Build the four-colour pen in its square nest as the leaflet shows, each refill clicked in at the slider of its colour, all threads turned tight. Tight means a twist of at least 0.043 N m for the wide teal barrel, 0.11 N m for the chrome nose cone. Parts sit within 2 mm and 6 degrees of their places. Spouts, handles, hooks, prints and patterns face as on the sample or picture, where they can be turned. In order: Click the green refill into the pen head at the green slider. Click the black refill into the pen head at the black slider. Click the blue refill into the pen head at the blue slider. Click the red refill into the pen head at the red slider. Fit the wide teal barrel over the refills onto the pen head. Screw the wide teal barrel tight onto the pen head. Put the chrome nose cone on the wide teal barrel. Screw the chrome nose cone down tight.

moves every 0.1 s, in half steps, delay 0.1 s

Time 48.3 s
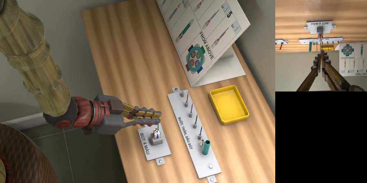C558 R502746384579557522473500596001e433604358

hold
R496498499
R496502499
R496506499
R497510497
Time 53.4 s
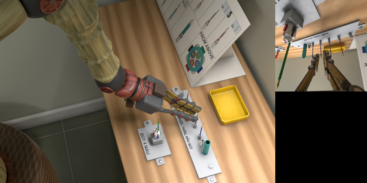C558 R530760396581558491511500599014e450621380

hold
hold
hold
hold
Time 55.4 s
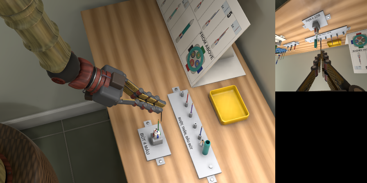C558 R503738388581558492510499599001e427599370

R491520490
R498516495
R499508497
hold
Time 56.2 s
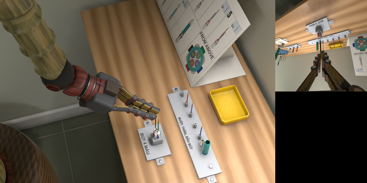C558 R500742386581558491511500599001e428601372

hold
R499498497
R501500496
R501504496
R501504498
R498504499
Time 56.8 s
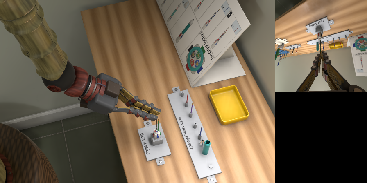C558 R500743386581558491511500599001e429602372

R498506499
R497508497
R499508497500500500500
R498504499
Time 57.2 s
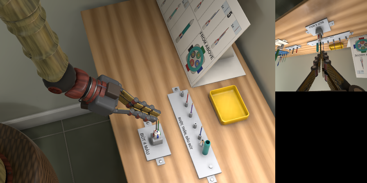C558 R500745386581558491511500599001e429604373

hold
hold
hold
R499498497
R499502497
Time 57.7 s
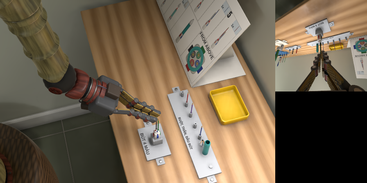C558 R500746386581558491511500599001e430604374

R496506499
R496510499
R494512498
R495512496
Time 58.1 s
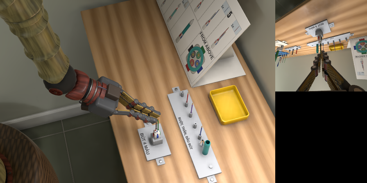C558 R500747386581558491511500599001e431606375

R495514496499500502500
R497514497
hold
hold
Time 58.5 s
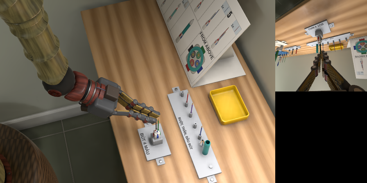C558 R500748387582556491511500599001e431608376

hold
R496506494
R497502497500500506510
R497500497501500504508
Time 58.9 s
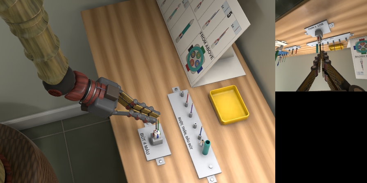C558 R500748387582556491511500599001e431607376

hold
hold
hold
hold
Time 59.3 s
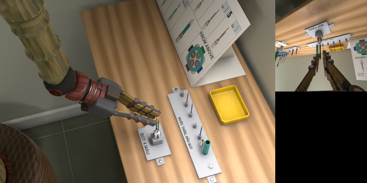C558 R500748387581558491511500599014e431607376

hold
R499492497
R501486498
R501470498500498500500
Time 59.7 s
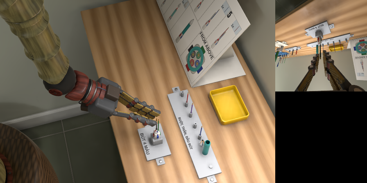C558 R500748386581558491511500599014e431606375

R503456499500494500500
R520452497500476500500
R538458495500456500500
R545478488500450500500
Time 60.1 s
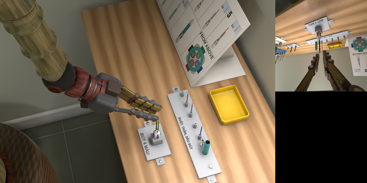C558 R502741387581558497503500600014e428600368

R543496488503452499500
R540508489502452501500
R543514488500454500500
R546528478500456500500
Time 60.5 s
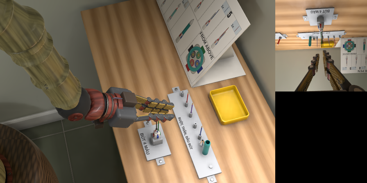C558 R511739385578558526469500595014e432600352

R551546472500456500500
R553556470500458500500
R554562475502464501500
R546556485502474501500
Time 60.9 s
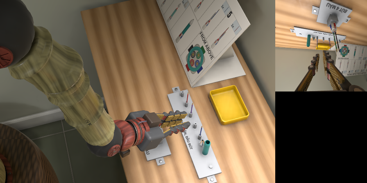C558 R522748381566558548441500581014e448608342

R536542500500484500500
R522524510
R510510508
R503502503
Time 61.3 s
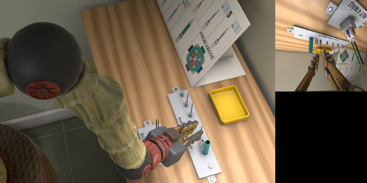C558 R531757380559558557431499572014e461617338

hold
Re491512497
hold
hold
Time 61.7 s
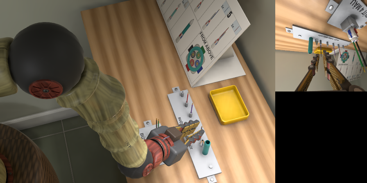C558 R532758381559558556431500573014e461618338

hold
hold
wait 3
R500498500
R503502503
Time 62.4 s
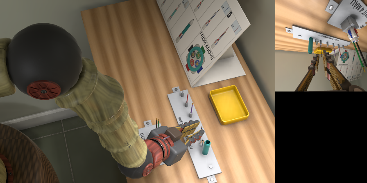C558 R532758381559558556431500573014e461619338

R506506506
R509508510
R507506509
R504502506501498498486
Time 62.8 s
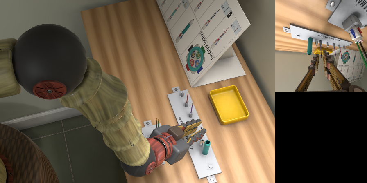C558 R534760383559558556431500573014e462620339

R502498501
R501498498500500500500
hold
hold
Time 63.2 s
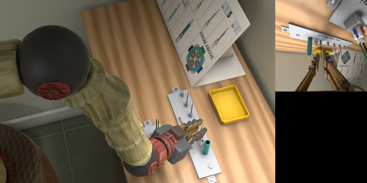C558 R535761384559558557431500572008e463621340

hold
hold
hold
hold
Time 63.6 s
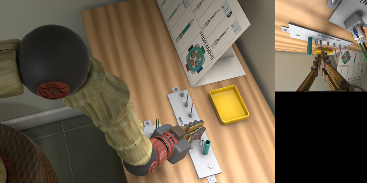C558 R535761384559558556431500572001e463621340

R496492499
R496484499
R498468499
R498450499
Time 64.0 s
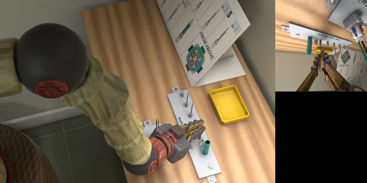C558 R534759384559558556431500572001e462620340

R488436498e462456495
R474430497500496500500
R445438493500492500500
R422450491502490501500
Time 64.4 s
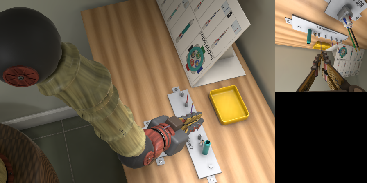C558 R531746383558558557430500571001e454611339

R404458489502490501500
R398460489502488501500
R404474489500490500500
R419490490500494500500
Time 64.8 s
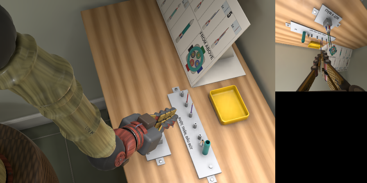C558 R511738381554558561425500566001e441601336

R447510494
R475522497
R492520499502498501500
R498510499
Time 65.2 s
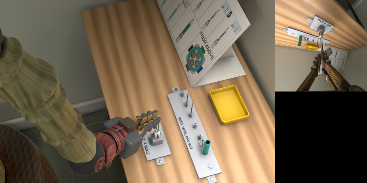C558 R502741380553558562424500565001e438600335

hold
hold
hold
hold
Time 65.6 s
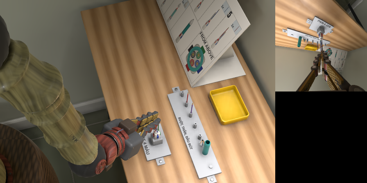C558 R502742380553558563424499565001e439602334

hold
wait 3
R499498497
R501500496
R503504497
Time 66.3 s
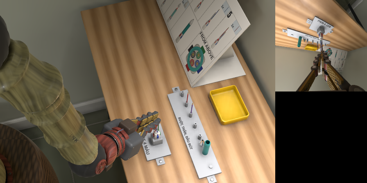C558 R502742380552558563424499565001e439602334

R503504499
R498504499
R496506499
R496508499498500499500
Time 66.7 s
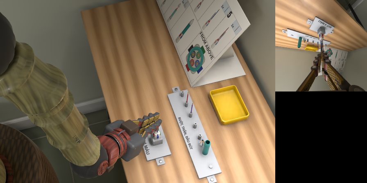C558 R503744380552558563424499564001e441603334

R496508501495500496500
R497504501495500496500
R496500501
hold
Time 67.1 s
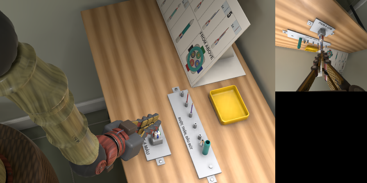C558 R502746381553558561424503564001e441604335

hold
hold
R499498497
R499502497
R497506497
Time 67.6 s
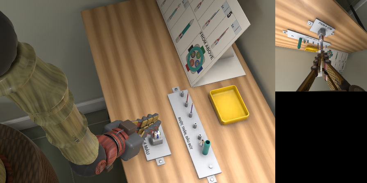C558 R502746381553558561424502564001e441604335

R497510497
R497512497
R497512497
R495514496
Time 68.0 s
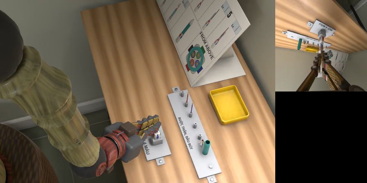C558 R503748380554558561424503564001e443606335

R494514498
hold
R494514500
hold
hold
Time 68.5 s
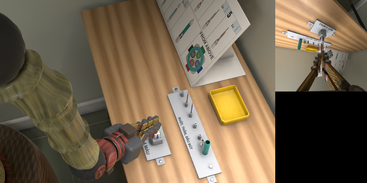C558 R503748380554556562424503564001e444607335

R494508498
R496502499496500505510
R496500499497500503508
hold
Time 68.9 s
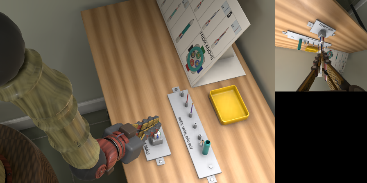C558 R503748380554557562424502564001e444607335

hold
hold
hold
hold
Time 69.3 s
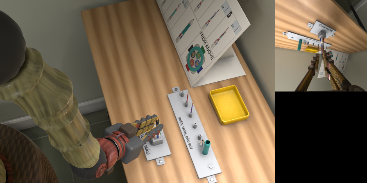C558 R502748380554558561424503564014e443607335

R498492499
R498486499
R498472499
R501460503500502500500
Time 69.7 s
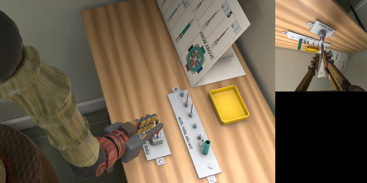C558 R502747380553558561424503564014e442606335

R510466519500512500500
R518484538500522500500
R527506561502532501500
R532524571502538501500
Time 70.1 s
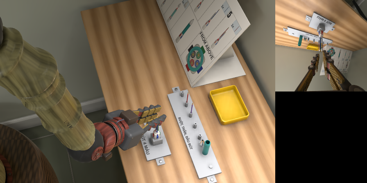C558 R505742386560558555431502572014e437602339

R532536575502542501500
R532536575503544499500
R531536573503542499500
R533538567502538501500
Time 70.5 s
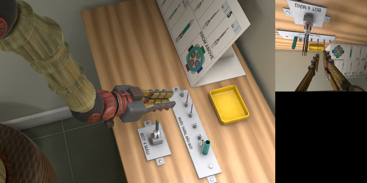C558 R513749402573558536455501590014e436609357

R534536553502530501500
R532530535502518501500
R524520515
R516510504501502498500
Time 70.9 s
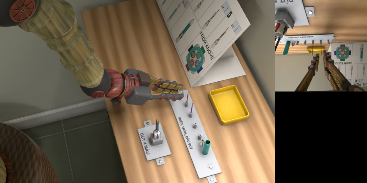C558 R520757413578558523472500596014e440618372

R506502500
R502498501
hold
hold
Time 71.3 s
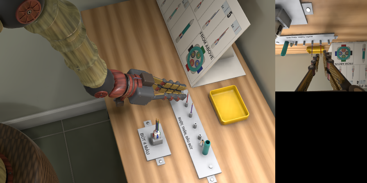C558 R522758413579557522473500596014e442620374

hold
Re491506490
Re491506490
hold
hold
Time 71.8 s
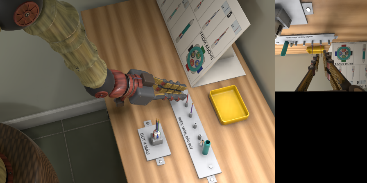C558 R522758413579557522473500596014e441621373

hold
R501500498
R504500499
R508504501
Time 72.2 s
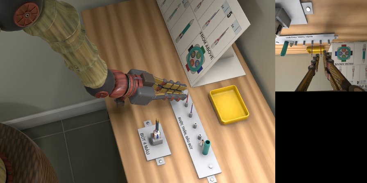C558 R522758413579557522473500596014e441621373

R512506502
R510506502
R506502500500500500486
R503500499
